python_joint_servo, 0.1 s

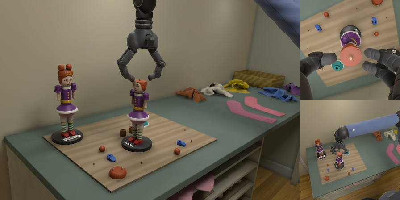R joints 134 11 -117 94 -69 42 125, 738 55 273, 0 0 -100, 70 72 0, 52, tips 0 -38 161, 15 37 164, -15 37 164. Torso joints 513. Camera 290 885 488, 42 -86 -30, -89 -46 6
arm.servo_j([2.344, 0.187, -2.042, 1.648, -1.213, 0.727, 2.181])
arm.gripper.move(0.052)
arm.move_thumb(0.000, -0.038, 0.161)
arm.move_index(0.015, 0.037, 0.164)
arm.move_middle(-0.015, 0.037, 0.164)
torso.move(0.513)

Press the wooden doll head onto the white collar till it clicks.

arm.servo_j([2.348, 0.189, -2.041, 1.649, -1.214, 0.727, 2.180])
arm.move_thumb(0.000, -0.037, 0.161)
arm.move_index(0.015, 0.037, 0.165)
